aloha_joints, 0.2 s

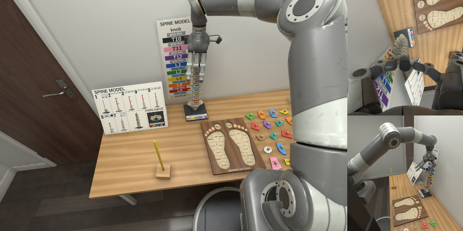R joints 92 51 47 66 -63 92 -162, 320 -626 372, 0 0 -100, 7 100 0, 36, tips 0 -31 158, 30 118 163, 0 28 160, -30 125 157. Torso joints 853. Base. Camera 310 97 858, 14 -62 -77, -99 -13 -8
[1.603, 0.884, 0.822, 1.147, -1.098, 1.610, -2.830, 0.24, 0.000, -0.031, 0.158, 0.030, 0.118, 0.163, 0.000, 0.028, 0.160, -0.030, 0.125, 0.157, 0.853, 0.000, 0.000, 0.000]

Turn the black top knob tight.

[1.601, 0.884, 0.821, 1.145, -1.097, 1.611, -2.824, 0.22, 0.000, -0.029, 0.158, 0.030, 0.125, 0.156, 0.000, 0.026, 0.160, -0.030, 0.125, 0.157, 0.853, 0.000, 0.000, 0.000]
